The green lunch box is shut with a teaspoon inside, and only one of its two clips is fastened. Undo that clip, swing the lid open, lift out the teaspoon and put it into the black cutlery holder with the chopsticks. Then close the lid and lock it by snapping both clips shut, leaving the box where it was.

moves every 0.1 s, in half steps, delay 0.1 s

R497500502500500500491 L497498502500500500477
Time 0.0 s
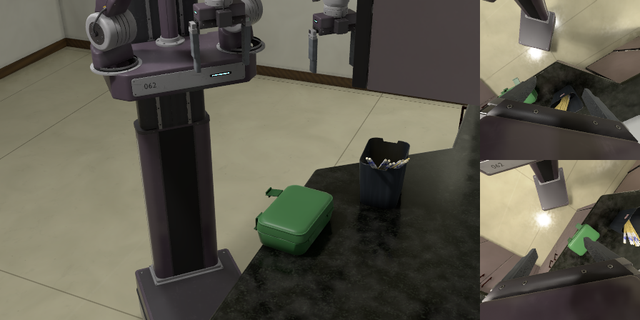C529 R486635606500600500594500534110e437568647 L560660661500600500594500534110e514560691

R500526496495494496500 L486504492501508494500
R503568486488484489483 L469510477502522489468
R502596480481478486500 L457516466502532485500
R501604478479478485491 L455516462502536485500
R503604479479476485500 L457516461499536484500
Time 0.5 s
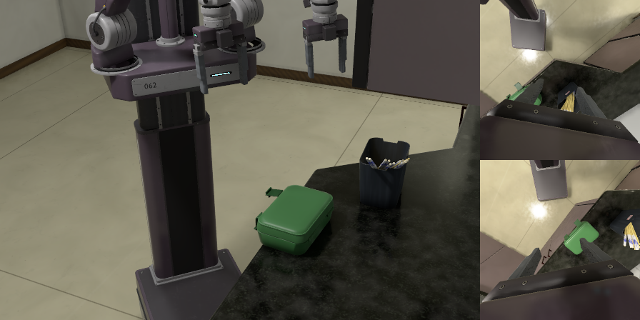C529 R487650603507599491590497544084e435566648 L554663655508600501598492517078e510560690

R506604480479476485492 L461516461496534486500
R507604481477476486500 L463518460494534487500
R507604481477478486491 L463518457493534485500
R507602481479476485500 L461516454491536486500
R507602481480476484491 L458516448489536490500
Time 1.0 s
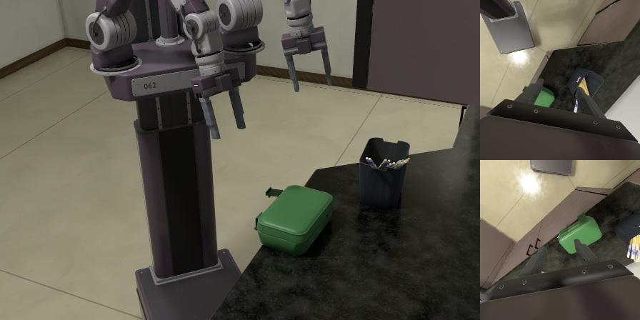C529 R489679598522594476578497563067e438569645 L544667644522597493596477486078e504559689

R506602480480474484500 L456516442486534492500
R505604482482474483492 L456518438484534494500
R506604484484474482500 L454520435483534496500
R508602483484474482494 L449522431483534499500
R513598483485476484500 L445524424482534502500
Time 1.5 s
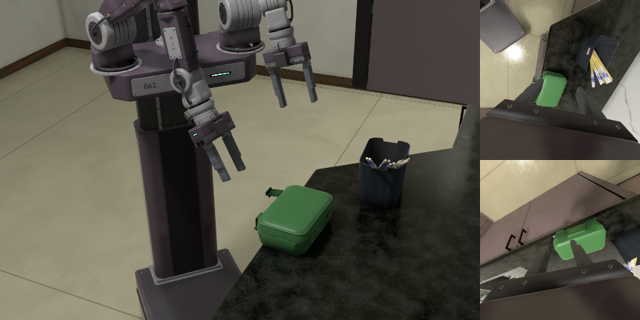C529 R491706593542586470561498579044e448585630 L533672628523594474586468460078e503560685

R515594483489480486500 L441526419480534506500
R523584481491486489500 L442532416479530511500
R534574479 L444538415478528514500
R530552484 L448546414478526518500
R515524493 L455554415479522523500
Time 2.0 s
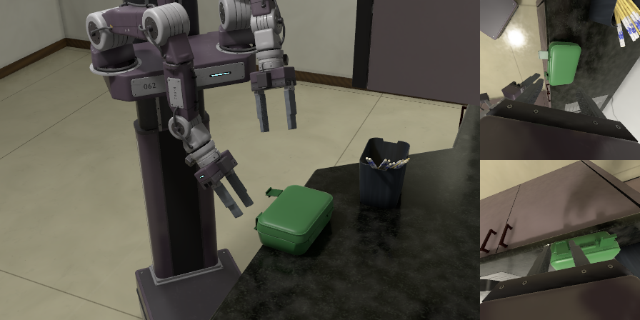C529 R498729587553579469550500587044e453611618 L518681606506588454574465443078e505565671

L469562418479516527500
L484570422482512531500
L503578437482508531500
R500500500500498500500 L516586454485502528500
L521588473490498521500
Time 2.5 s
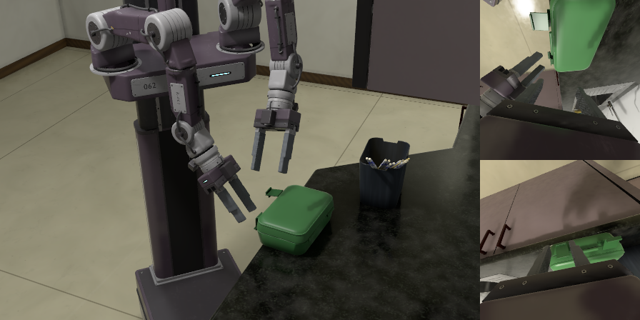C529 R499730587553579469550500587044e454614618 L513700586478578441575475439078e517585649

R499498503 L516588488493498511500
L510566496
L507532500
hold
hold
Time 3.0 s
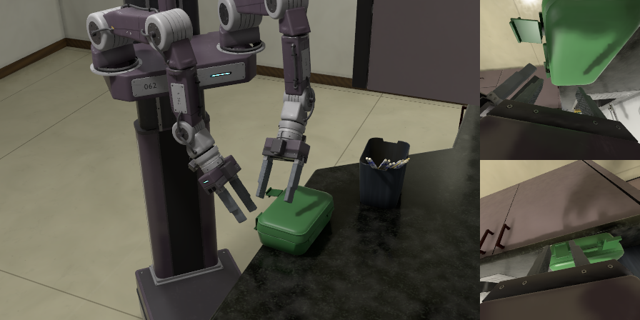C529 R499730587553579470549500587044e454614618 L515716583472574438577478440078e526604641

hold
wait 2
L498498501
R497498502
hold
hold
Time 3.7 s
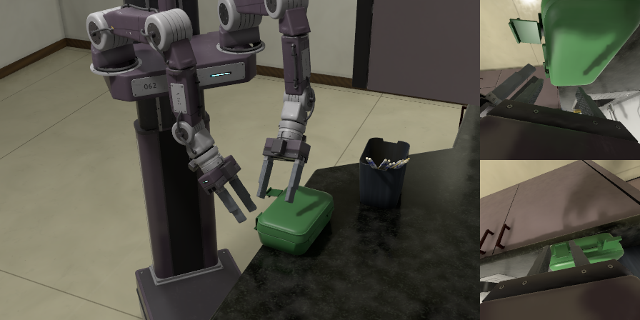C529 R499730587553579470549500587044e454614617 L515716583473574438577478440078e526604641

hold
R508512495 L503522501
R517524489 L506544498
R521530489 L504546500
R521530489500502500500 L502534499500500500493
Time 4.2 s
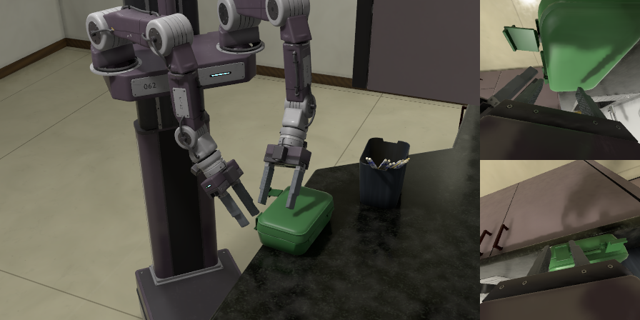C529 R501734585553579470549500587044e455617617 L516722582473574438577478440078e527609640

R516524492 L502518499
R510516494 L503514501
R506510494
hold
R502500499
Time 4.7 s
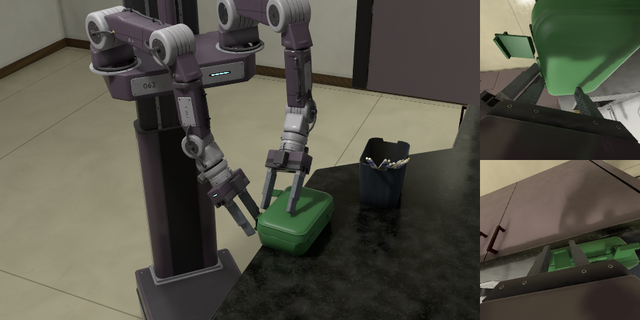C529 R504739584553579469550500587044e456624618 L517724582473572436576476440071e528613640

R502498499500500500460
R502500499500500500460 L498514504
R500500500500500500460
R500500500500500500463
hold
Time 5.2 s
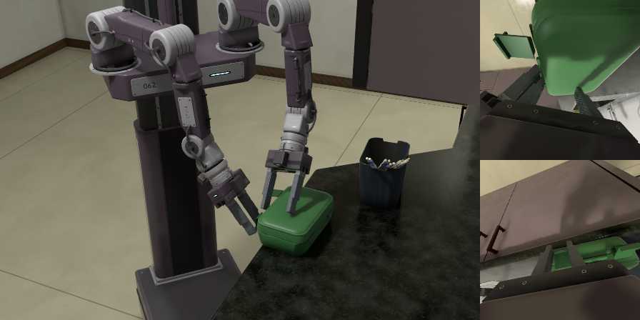C529 R505739584553579469550500586033e456624618 L517724582474572436576475440071e528613640

R493498504502500503500
R486498509504500507500
R481496512505500508500
R476496515505500508500
R472496515505498508500
R480496510503498505500 L499514503
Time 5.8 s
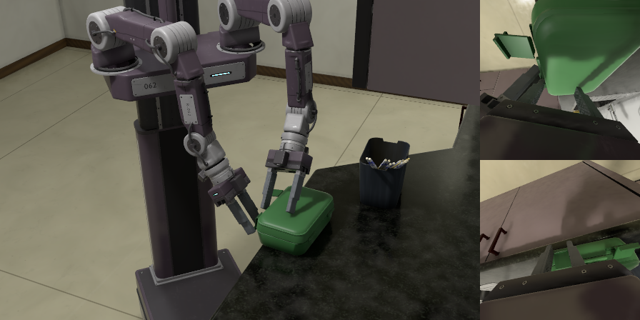C529 R503739585549582471550500586034e456622618 L517724582473572436576476440071e528613640

R489502505502500503500
R495504503
hold
hold
R496494500500502500508
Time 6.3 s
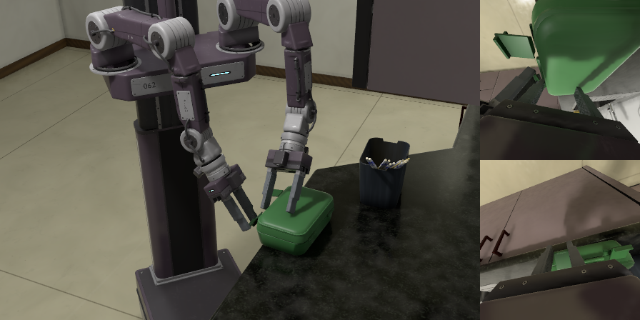C529 R501737586548583472550500587033e456620618 L517724582473572436576476440071e528613640

R496482500499502498500
R499474498497502495500
R502468496495500492500 L498510504507498503506
R506468494494500490500 L493482507
R508470495496500490500 L489454516505500504497
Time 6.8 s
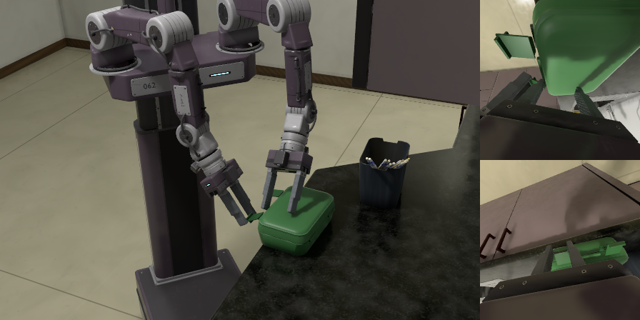C529 R499733586551581470550500586034e455616618 L517724582474573437577476441078e528613640

R503482501498500494500 L502442541501500502497
R498490504 L515454573
L526468593501502502497
R499494503 L530478599501502502497
R503482501 L533484600
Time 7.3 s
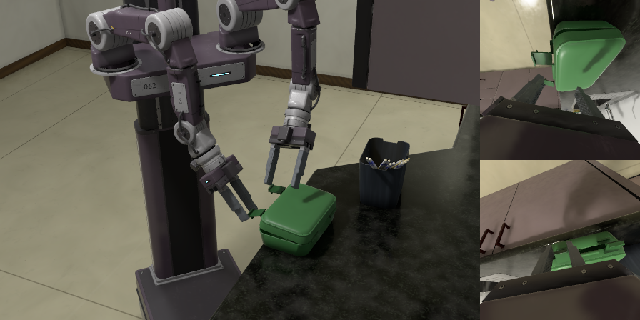C529 R500730586553579469550500586034e454614618 L521713597473574438577478440066e532600647

R503464498499500498500 L533486600500500500497
R510446494498500497500 L533484600500500500497
R517434489496500493500 L528484596500500500497
R528426485495500492500 L516490563500500500497
R537426479494500490500
